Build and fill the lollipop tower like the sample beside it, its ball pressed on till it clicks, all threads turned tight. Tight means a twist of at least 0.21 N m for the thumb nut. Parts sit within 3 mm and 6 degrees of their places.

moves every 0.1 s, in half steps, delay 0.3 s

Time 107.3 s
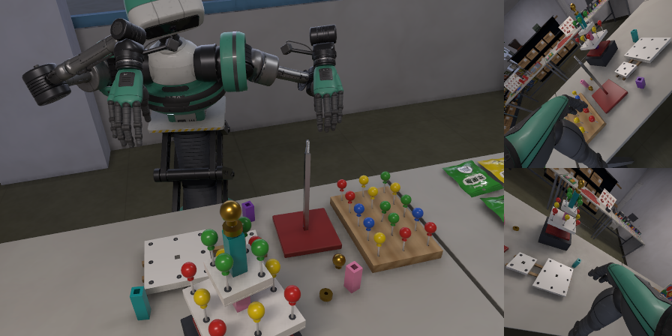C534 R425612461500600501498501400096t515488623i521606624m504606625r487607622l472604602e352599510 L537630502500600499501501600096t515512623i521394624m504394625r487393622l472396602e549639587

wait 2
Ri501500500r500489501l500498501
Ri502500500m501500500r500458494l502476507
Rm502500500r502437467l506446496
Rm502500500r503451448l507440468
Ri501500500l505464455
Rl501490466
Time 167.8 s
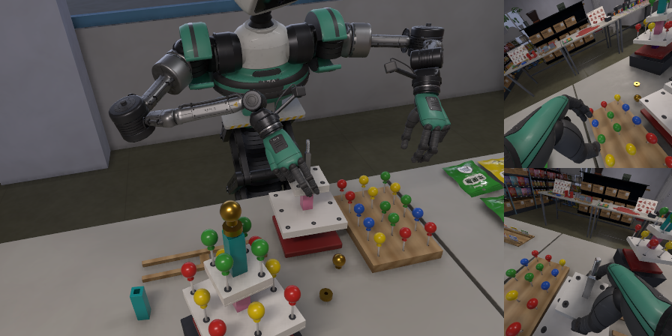C534 R520647449541591509517503401079t515501625i523596627m506595625r490542556l478541551e413616485 L586633459474596494480501598046t515484624i523423626m507422625r490460566l479461559e626602564

hold
Rt499515500i500497501m500490500r500501500
Rt499505500i500499500m500497500
R500506500502498501500t500499500i500501500m500501500r500499500
R500506500502500501500t500499500m500501500r500499500
R497500500t500499500i500502500m500502500
R486488499t500499501i500501500m500502500
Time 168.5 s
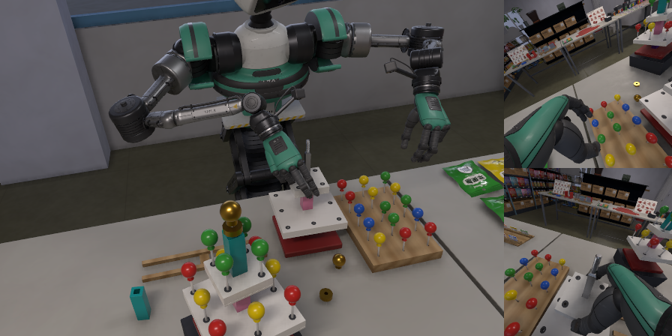C534 R520647449541591509517502401081t516500625i524597627m507595625r490543556l478542551e413617485 L586633459474596494480501598046t515484624i523423626m507422625r490460566l479461559e626602564

R470478496t500496500i500502499m500504500
R452476493t500496500m500504500r500500501l500500501
R442478490t499496499i500503499m500504500r500500503l500500503
R448482492t499497500r500499503l500499503
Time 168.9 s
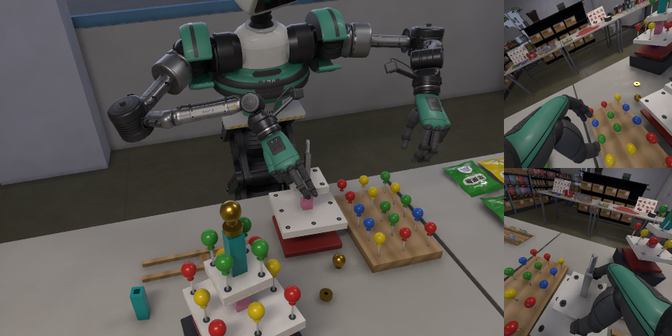C534 R518646449541591510517503401086t516498625i524600626m507598625r490542556l478541551e412616486 L586633459474596494480501598046t515484624i523423626m507422625r490460566l479461559e626602564

R461488494t499498500i500504499r500499507l501498505
R480494497t500498500l501499503
R496498499500500500500t500499500l500500503
Rr500500502l500500502
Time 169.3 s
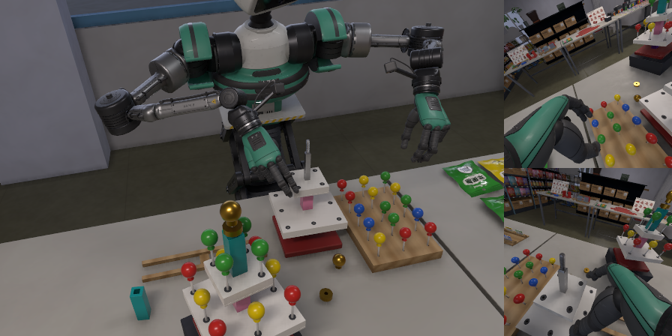C534 R507642447541591510517503401093t515493624i524599626m507602625r490541560l478541554e403613490 L586633459474596494480501598046t515484624i523423626m507422625r490460566l479461559e626602564

Rr500500502
R496500499t500503500m500496500l501499502
R480502487t500508500i500494500m500491500
R460508473500502497500t500512500i500490500m500487500e470490522
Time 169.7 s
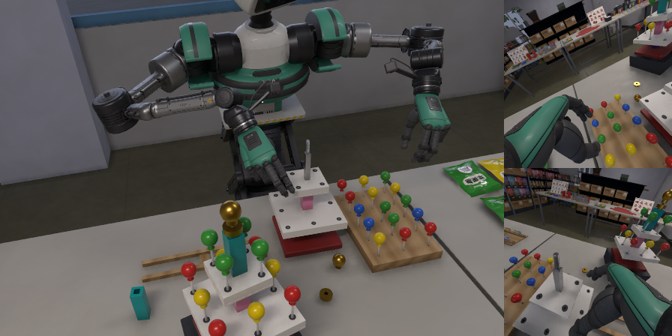C534 R506642447541591510517503401096t515491624i524602626m507602625r490541565l478540558e401613492 L586633459474596494480501598046t515484624i523423626m507422625r490460566l479461559e626602564

R437514457t500511500i500491499m500487500
R420516447501504496500t500512500i500491499m500488500
R414516442501504496500t500505500i500489500m500495500
R411518442501504496500t500505500i500495500m500495500
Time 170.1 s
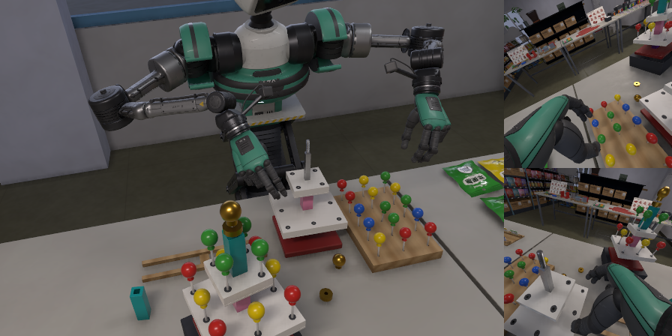C534 R500643443542590509516503401075t515502625i524593626m507591625r490541566l479539560e398612494 L586633459474596494480501598046t515484624i523423626m507422625r490460566l479461559e626602564

R411518442t500504500i500495500
R412518440500504497500
R412518440499504494500t500514499i499492500m499493499r500500499l500500499
R412518440t500501500i500499500m499500500r500499500l501500500
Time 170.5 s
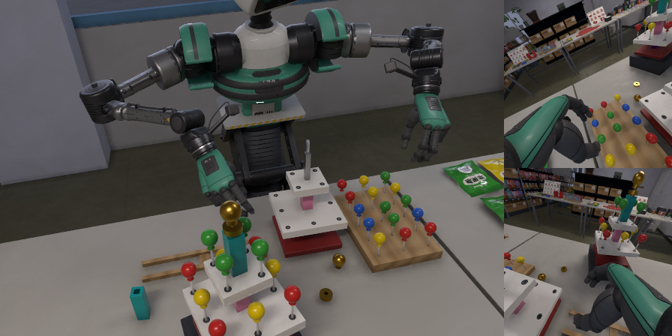C534 R483646432545589509514503401058t515509625i524583625m507583625r490541566l479539560e389611502 L586633459474596494480501598046t515484624i523423626m507422625r490460566l479461559e626602564

R412518440500504497500
R414518442500504497500m500503501l500500501e500498500
R414518442500504497500
R414516442498504496500r500501500
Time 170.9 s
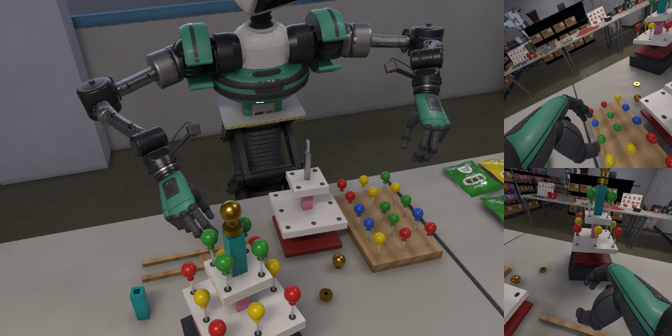C534 R464650419548587508512503401043t515519624i523578625m506577625r490540566l479539559e386610506 L586633459474596494480501598046t515484624i523423626m507422625r490460566l479461559e626602564

R414518442499504494500
R412520443
R417524444500502497500
R426528449500504497500
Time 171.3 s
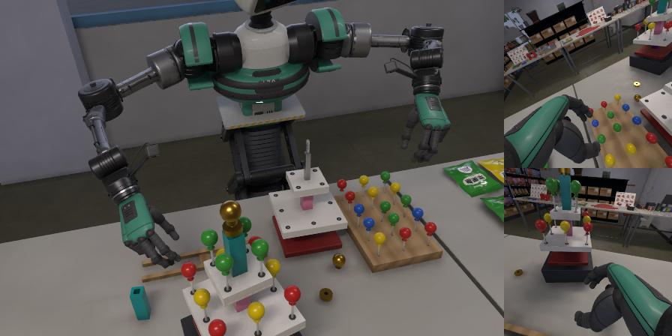C534 R443654404552585507509502400052t515514625i524580625m506580626r490540566l478539560e387611505 L586633459474596494480501598046t515484624i523423626m507422625r490460566l479461559e626602564

R449536467
R477540487
R492526497
hold
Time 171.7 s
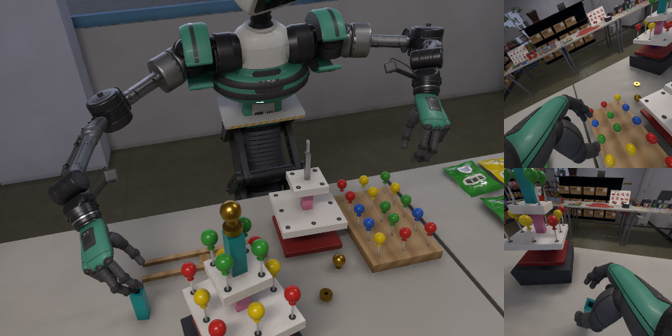C534 R426660392555584506508502400052t515513625i524580625m506580626r490541566l478539560e394615498 L586633459474596494480501598046t515484624i523423626m507422625r490460566l479461559e626602564

hold
hold
R500514500t500505500i500495500m500495500
R499528502
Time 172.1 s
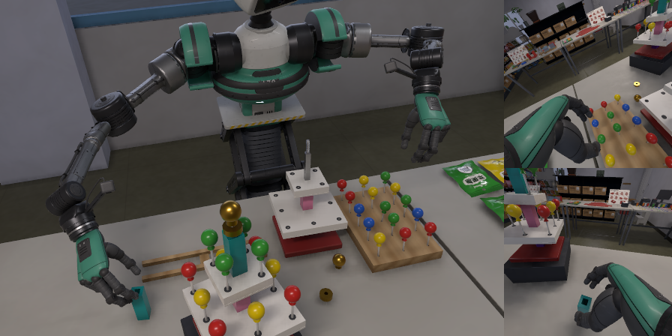C534 R425664391554584506507502400052t515513625i524580625m506580626r490541566l478539560e397617496 L586633459474596494480501598046t515484624i523423626m507422625r490460566l479461559e626602564

R499532502t500505500i500495500m500495500
R500526500t500504500i500495500m501495500
R502522501t500504500i500495500m501495500
R500518500499498502500t500504500i500495500m500495500
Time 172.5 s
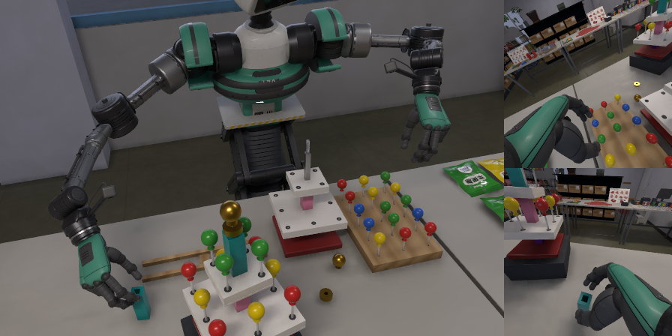C534 R424668392554584506507502400043t515517625i524576625m506576626r490541566l478539560e398619496 L586633459474596494480501598046t515484624i523423626m507422625r490460566l479461559e626602564

R500510500t500505500i500495500m500494500
Rt500505500i500495500m500494500
Rt500505500i500495500m500494500
Rt500505500i500495500m500494500
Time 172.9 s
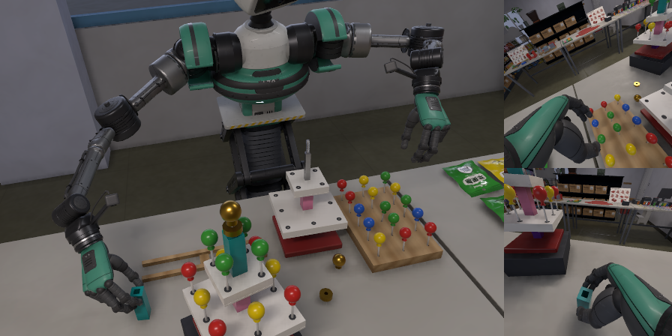C534 R425673392554584506508502400032t515522625i524570625m506570626r490541566l478539560e399621496 L586633459474596494480501598046t515484624i523423626m507422625r490460566l479461559e626602564

Rt499500500i500495500m500499500
Rt500505499i500498500m500497499
Rt501514496i499495498m499494497r500500498l501500498
R500496500t502522494i499492497m499490496r500500497l501500497
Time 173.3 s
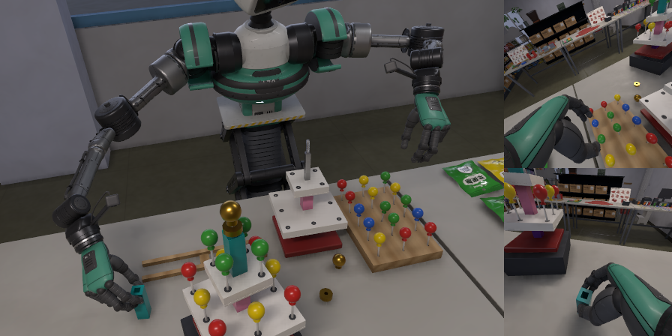C534 R425673392554584506508502400024t516526625i524565626m507564626r490541566l478539560e399621496 L586633459474596494480501598046t515484624i523423626m507422625r490460566l479461559e626602564

R500478500t502523492i498490496m499489495r500500497e490484503
R502454501t502523493i498489497m500488495r500500497l501500497
R513432510r500500497
R531422519t501522493r500500497l501500498
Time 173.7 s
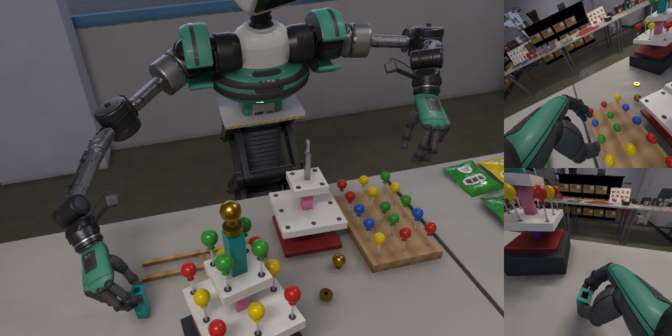C534 R425673392553584506508502400021t516527624i524564625m506563626r490540565l479539558e399621496 L586633459474596494480501598046t515484624i523423626m507422625r490460566l479461559e626602564

R551426533r500500497l500500498
R566436542501498498500
R574444546t502522493i499489496r500501497l500500498
R576446545498496499500
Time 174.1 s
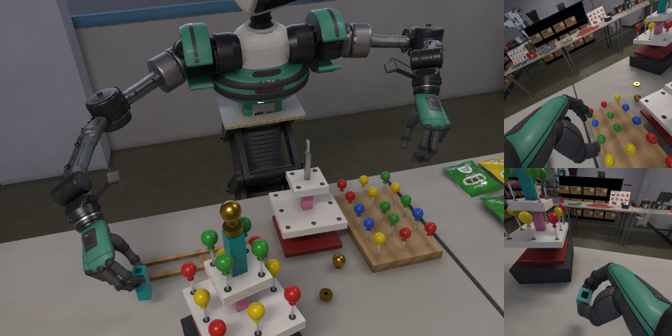C534 R429658394553584505508502400020t515528624i523564626m507563626r490540561l479539555e394615499 L586633459474596494480501598046t515484624i523423626m507422625r490460566l479461559e626602564

R576446545
R575446547r500501498l500501499
R574446548503498500500e495480503
R575444547501496498500e500480497
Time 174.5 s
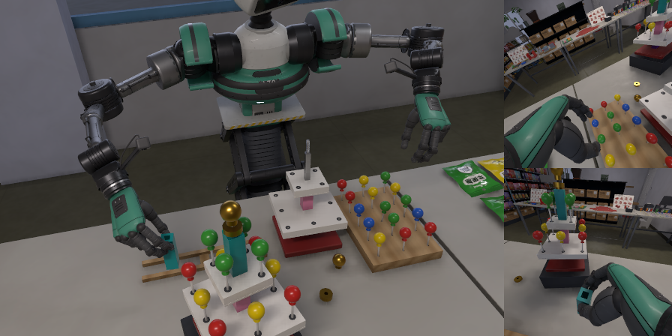C534 R445646404553584506509501400020t515528624i524563625m507563626r490541558l479539553e388610504 L586633459474596494480501598046t515484624i523423626m507422625r490460566l479461559e626602564

R575446547r499502499l500501499
R575446547500498500500
R576446545500496500500
R576446545
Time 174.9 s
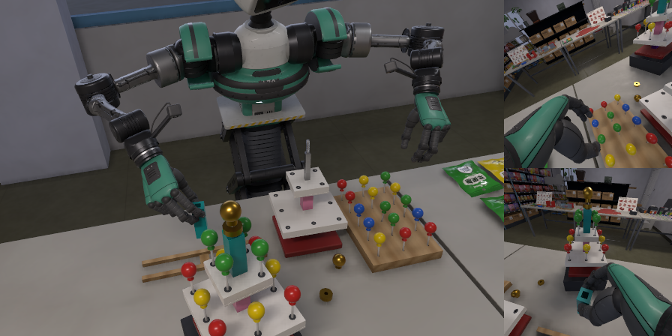C534 R461635415554584507510502401020t515528624i524563625m507563626r490542556l479540552e386606506 L586633459474596494480501598046t515484624i523423626m507422625r490460566l479461559e626602564

R575446547
R577446548
R575444547501496498500
R575444547e533480465
